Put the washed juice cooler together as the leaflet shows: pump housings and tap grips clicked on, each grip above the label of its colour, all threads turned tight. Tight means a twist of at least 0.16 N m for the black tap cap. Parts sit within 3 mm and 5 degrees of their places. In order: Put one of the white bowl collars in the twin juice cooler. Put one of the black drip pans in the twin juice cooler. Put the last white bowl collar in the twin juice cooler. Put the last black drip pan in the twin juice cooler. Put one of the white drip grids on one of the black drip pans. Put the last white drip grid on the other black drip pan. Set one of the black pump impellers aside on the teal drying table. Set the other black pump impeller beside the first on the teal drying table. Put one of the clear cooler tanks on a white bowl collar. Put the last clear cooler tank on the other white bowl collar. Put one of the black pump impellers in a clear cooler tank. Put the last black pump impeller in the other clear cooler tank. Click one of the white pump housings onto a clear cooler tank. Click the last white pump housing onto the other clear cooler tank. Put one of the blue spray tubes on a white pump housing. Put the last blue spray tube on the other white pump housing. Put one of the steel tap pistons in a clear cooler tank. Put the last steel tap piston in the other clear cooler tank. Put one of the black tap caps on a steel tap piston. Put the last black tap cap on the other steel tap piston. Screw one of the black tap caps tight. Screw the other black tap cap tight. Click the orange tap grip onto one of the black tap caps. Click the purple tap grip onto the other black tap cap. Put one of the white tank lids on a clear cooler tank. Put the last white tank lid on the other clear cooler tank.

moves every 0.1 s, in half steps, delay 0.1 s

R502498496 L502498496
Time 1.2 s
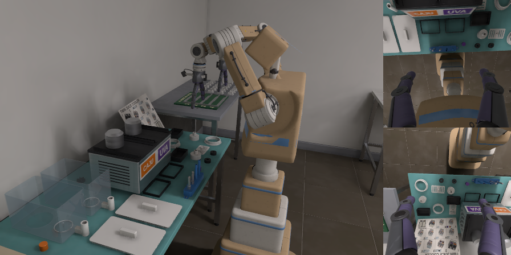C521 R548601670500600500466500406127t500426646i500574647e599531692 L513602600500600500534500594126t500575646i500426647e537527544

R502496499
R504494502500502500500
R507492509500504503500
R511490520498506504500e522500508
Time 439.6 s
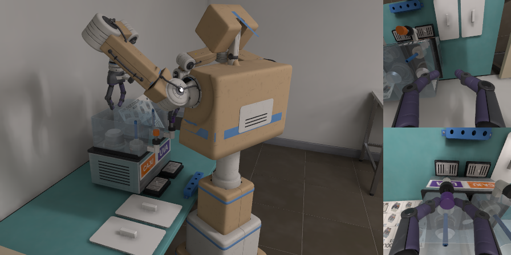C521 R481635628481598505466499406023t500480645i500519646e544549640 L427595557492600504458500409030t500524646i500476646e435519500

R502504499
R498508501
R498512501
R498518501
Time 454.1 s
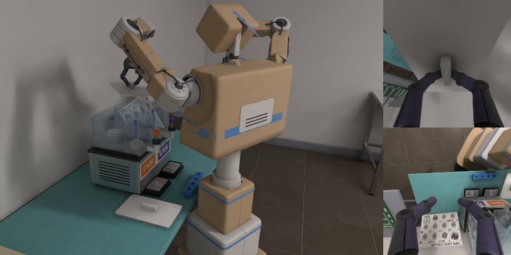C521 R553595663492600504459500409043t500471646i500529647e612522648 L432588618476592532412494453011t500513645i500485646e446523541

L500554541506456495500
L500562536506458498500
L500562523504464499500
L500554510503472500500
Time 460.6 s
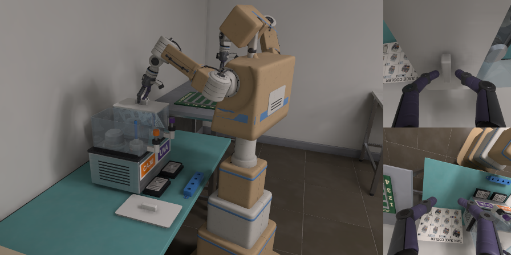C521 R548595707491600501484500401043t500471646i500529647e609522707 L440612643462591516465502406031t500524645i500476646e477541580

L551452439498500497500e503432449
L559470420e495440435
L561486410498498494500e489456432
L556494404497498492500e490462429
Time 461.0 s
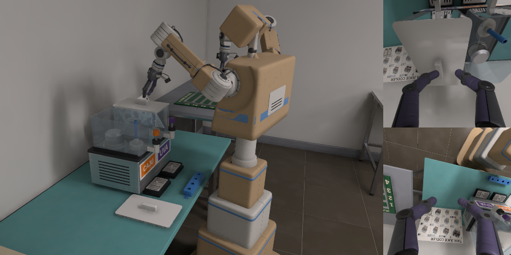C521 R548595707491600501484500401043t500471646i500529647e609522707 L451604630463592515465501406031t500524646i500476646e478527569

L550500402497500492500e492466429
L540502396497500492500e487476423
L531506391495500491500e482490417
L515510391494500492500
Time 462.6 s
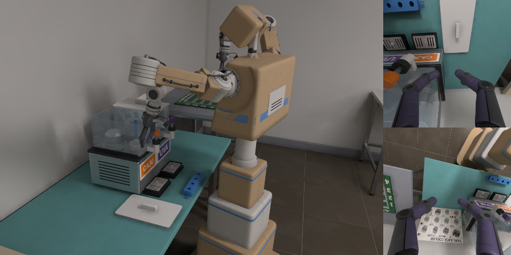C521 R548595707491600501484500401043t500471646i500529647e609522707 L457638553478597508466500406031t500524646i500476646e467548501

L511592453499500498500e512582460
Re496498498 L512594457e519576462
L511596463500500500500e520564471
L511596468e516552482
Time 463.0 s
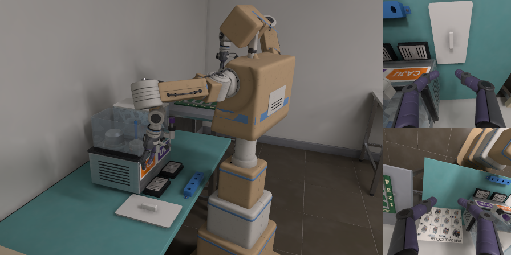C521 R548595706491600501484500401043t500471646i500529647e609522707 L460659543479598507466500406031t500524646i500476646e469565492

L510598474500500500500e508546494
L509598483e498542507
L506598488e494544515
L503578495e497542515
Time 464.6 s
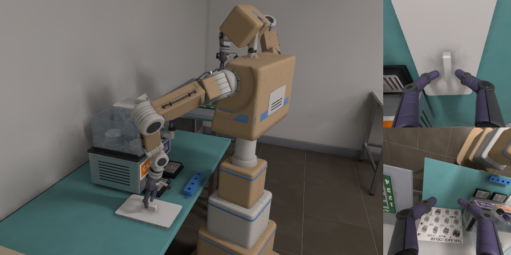C521 R548595707491600502484500401043t500471646i500529647e609521707 L462702538481598507466500406031t500524646i500476646e469587497

L504516499
L502504499
L502498499
hold
hold
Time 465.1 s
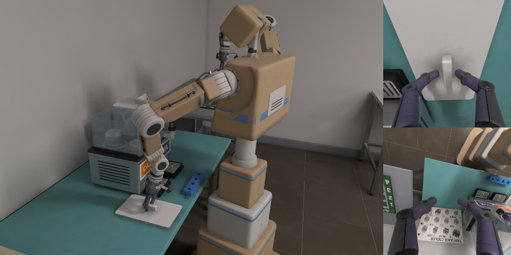C521 R548595707491600502484500401043t500471646i500529647e609521707 L462705538481598507466500406031t500524646i500476646e469590499

hold
L501496502
L502496503
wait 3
Lt500494500i500505500
hold
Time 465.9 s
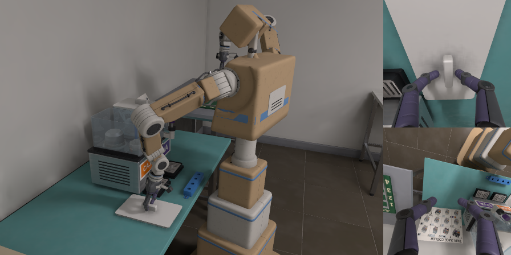C521 R548595707491600502484500401043t500471646i500529647e609521707 L462705538480598507466500406031t500524646i500476646e468590500

Lt500494500
Lt500494500i500505500
Lt500499499i500505500
hold
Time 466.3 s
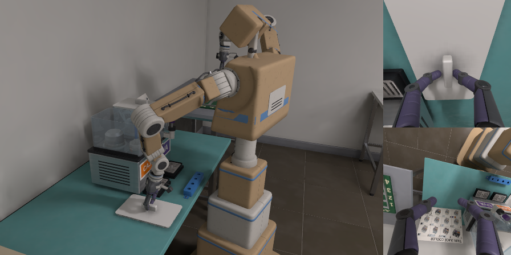C521 R548595706491600502484500401043t500471646i500529647e609521707 L462705538480598507466500406020t500518647i500481646e468590500

Li500505500
Lt500492498i500509497
L502498499t500480492i500525487
Lt500470485i500537476
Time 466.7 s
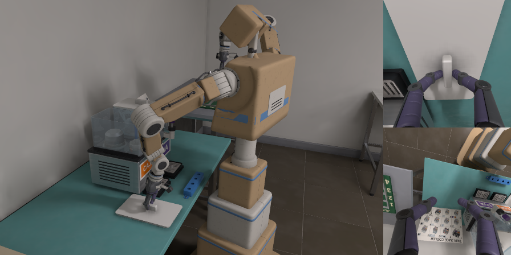C521 R548595707491600502484500401043t500471646i500529647e609521707 L462705538480598507466500406014t500516646i500486647e468590500

Lt500470483i500540472
Lt500470483i500541472
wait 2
L503474500
L499452498
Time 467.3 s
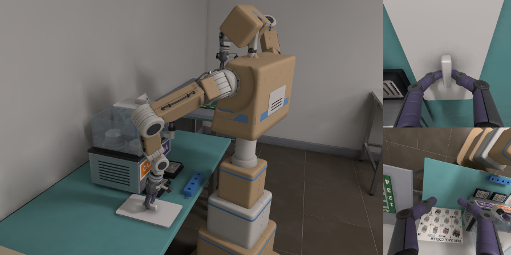C521 R548595706491600502484500401043t500471646i500529647e609521707 L462705538481598507466500406011t500514645i500486646e468590500

L478440495
L457436488
L439434485502500499500
L428434486
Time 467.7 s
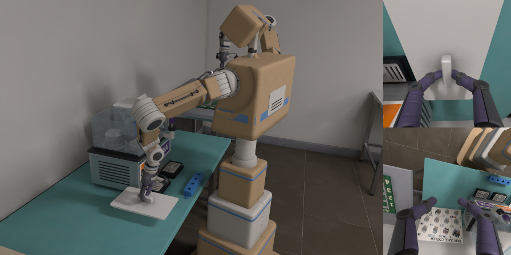C521 R548595706491600502484500401043t500471646i500529647e609521707 L456692537481598508466501406011t500514645i500486646e470583494

L425432486
L425430486499500498500
L427426489
L428424493
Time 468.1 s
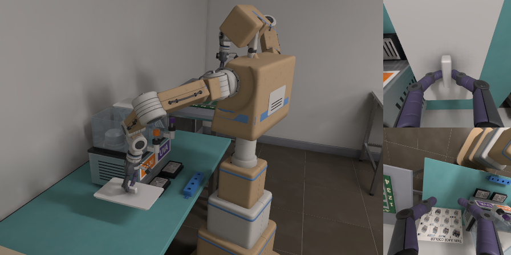C521 R548595706491600502484500401043t500471646i500529647e609521707 L439678534482598508466502406011t500514645i500486646e472576489

L432422498500500500500e487476513
L439420500e484470515
L440414505e483472521
L445412508500500500500
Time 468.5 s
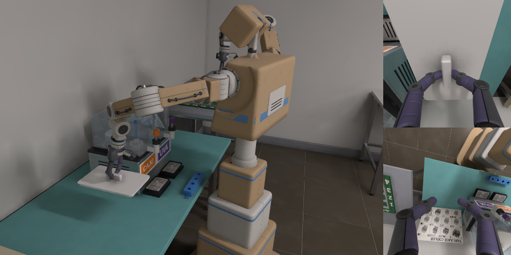C521 R548595706491600502484500401043t500471646i500529647e609521707 L424662533482598509466502406011t500514645i500486646e470570490

L453412515
L456408522
L461404528
L471408534e477448549
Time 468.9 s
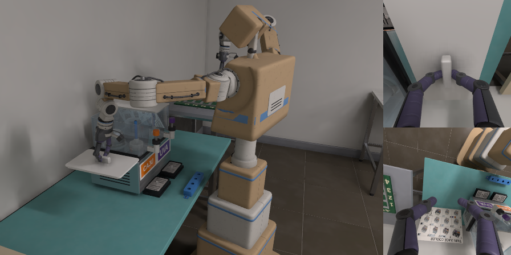C521 R548595706491600502484500401043t500471646i500529647e609522707 L414643536483598509466503406011t500514645i500486646e467564496

L478406540e481432553
L483404546e485430558
L493408552e489432563
L500414558e496434562
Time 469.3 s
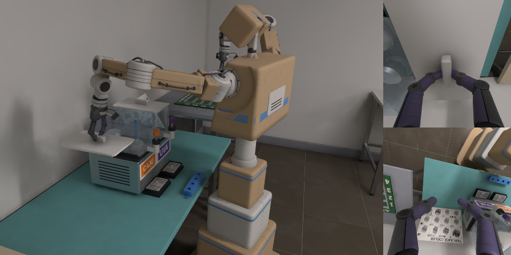C521 R548595706491600502484500401043t500471646i500529647e609521707 L409624545483598509466503406011t500514645i500486646e463552505

L508420565e500436564
L515426570e502442567
L520434576e506448569
L525440583e509452572
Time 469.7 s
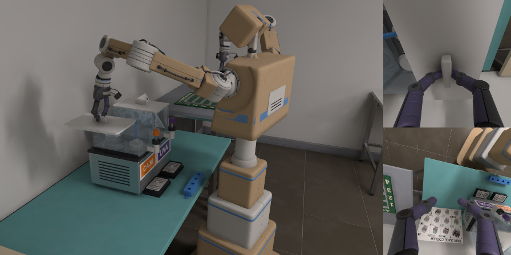C521 R548595706491600502484500401043t500471646i500529647e609521707 L410608559482598509466502406011t500514645i500486646e463539517

L530452586498500501500e512458572
L534460591e514464576
L537476591e511478575
L538490593
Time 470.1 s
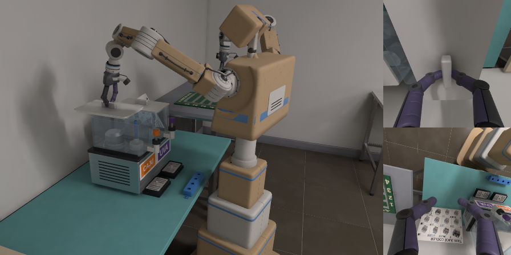C521 R548595707491600502484500401043t500471646i500529647e609521707 L416599579482598508466501406011t500514645i500486646e466529532

L537510588
L535528582500500503500
L523542558
L513546533
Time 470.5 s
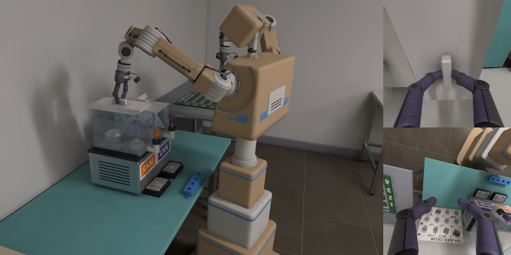C521 R548595707491600502484500401043t500471646i500529647e609521707 L423603597480598507466500406011t500514645i500486646e467529546

L507530512
hold
hold
hold
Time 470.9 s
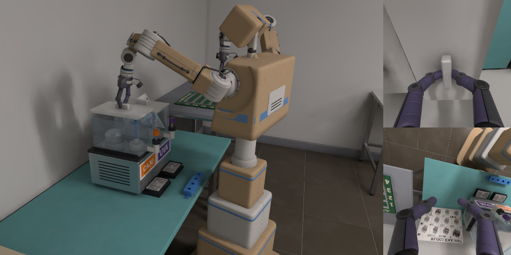C521 R548595707491600501484500401043t500471646i500529647e609521707 L424609600480598507466500406011t500514645i500486646e466533549

hold
hold
L502498496
hold
hold
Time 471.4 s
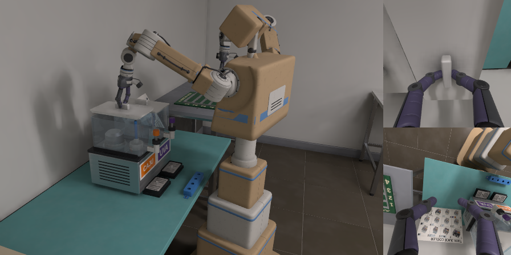C521 R548595707491600501484500401043t500471646i500529647e609521707 L424609600480598507466500406011t500514645i500486646e465533549

hold
L502504496500502500500
L503510495502502499500
L503514495
L503516498
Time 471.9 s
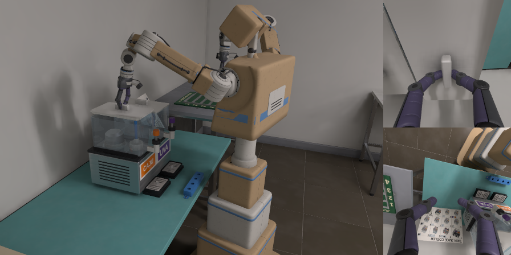C521 R548595707491600501484500401043t500471646i500529647e609521707 L424610600481598508465501406011t500514645i500486646e465534548

L503514498
L503514498
L503514498
L503512498
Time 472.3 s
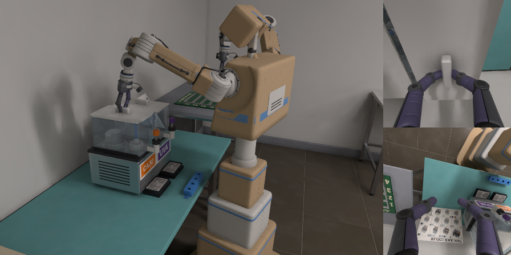C521 R548595707491600501484500401043t500471646i500529647e609521707 L424614600481598508465501406011t500514645i500486646e464536547

L503506498
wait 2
L503498498t500484493i500523489
Lt500501500i500501500
Lt500502500i500498500
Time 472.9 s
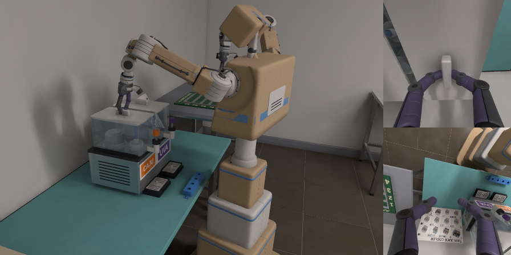C521 R548595707491600501484500401043t500471646i500529647e609521707 L424616600481598508465501406012t500514645i500486646e463537547

Lt500504500i500496500
L502500496t500507500i500492500
Lt500509500i500492500
Lt500505500i500495500
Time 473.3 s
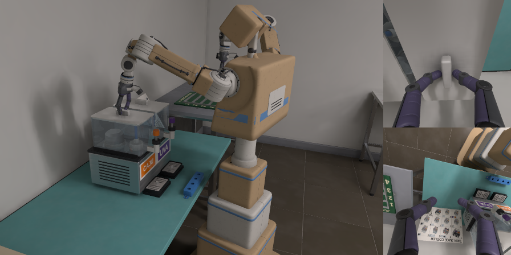C521 R548595707491600501484500401043t500471646i500529647e609521707 L424616600481598508465501406024t500520646i500480646e463537547

hold
hold
hold
L502472499t500513500i500487500
L505446496t500525500i500475500
